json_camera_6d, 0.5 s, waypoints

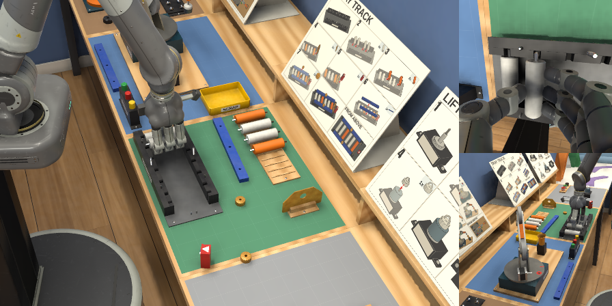R -177 -41 1767, -5 60 80, 35 76 -55, 21, tips 0 -24 175, 30 20 178, 0 20 178, -30 20 177. Base. Camera 1238, 1 -73 -68
{"arm": {"position": [-0.177, -0.041, 1.767], "rotation": [0.935, -0.252, 0.250, 0.352, 0.756, -0.552], "gripper": 0.021, "thumb": [0.000, -0.024, 0.175], "index": [0.030, 0.020, 0.178], "middle": [0.000, 0.020, 0.178], "ring": [-0.030, 0.020, 0.177]}, "base": [0.000, 0.000, 0.000]}

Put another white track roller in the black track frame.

{"arm": {"position": [-0.177, -0.027, 1.781], "rotation": [0.934, -0.255, 0.251, 0.355, 0.754, -0.553], "gripper": 0.006, "thumb": [0.000, -0.003, 0.167], "index": [0.030, 0.008, 0.174], "middle": [0.000, 0.008, 0.174], "ring": [-0.030, 0.009, 0.174]}, "base": [0.000, 0.000, 0.000]}
